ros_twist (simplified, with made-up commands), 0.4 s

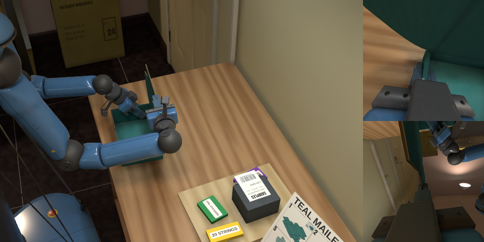R 523 -184 268, 20 97 -10, -98 20 -8, 2. L 532 24 32, 59 -11 -80, -19 -98 -1, 13. Base. Camera 105 -1341 1331, 29 66 -69, 91 -42 -2

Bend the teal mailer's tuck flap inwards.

right_twist: {linear: {x: -0.071, y: 0.013, z: -0.022}, angular: {x: -0.26, y: -1.34, z: 0.00}}
right_gripper: {position: 0.000}
left_twist: {linear: {x: 0.000, y: 0.000, z: 0.000}, angular: {x: 0.00, y: 0.00, z: 0.00}}
left_gripper: {position: 0.006}
cmd_vel: {linear: {x: 0.000, y: 0.000}, angular: {z: 0.000}}
